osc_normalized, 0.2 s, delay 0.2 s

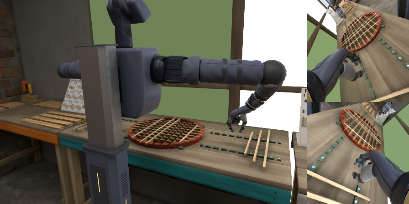R 429 -398 849, 0 1 -100, 0 100 1, 22, tips 15 28 124, 24 65 125, 6 65 125, -10 40 66, -21 39 60. L 450 400 914, 0 0 -100, 0 100 0, 24, tips 14 -27 124, 24 -66 126, 6 -66 125, -9 -40 66, -22 -39 59. Base. Camera -693 -573 1269, 83 50 -23, 50 -86 -4

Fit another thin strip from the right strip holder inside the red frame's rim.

[0.002, -0.068, -0.091, 0.000, 0.000, 0.000, 0.53, 0.000, 0.000, 0.000, 0.000, 0.000, 0.000, 0.000, 0.000, 0.000, 0.000, 0.000, 0.000, 0.000, 0.000, 0.000, 0.000, 0.000, 0.000, 0.000, 0.000, 0.000, 0.50, 0.000, 0.000, 0.000, 0.000, 0.000, 0.000, 0.000, 0.000, 0.000, 0.000, 0.000, 0.000, 0.000, 0.000, 0.000, 0.000, 0.000, 0.000]
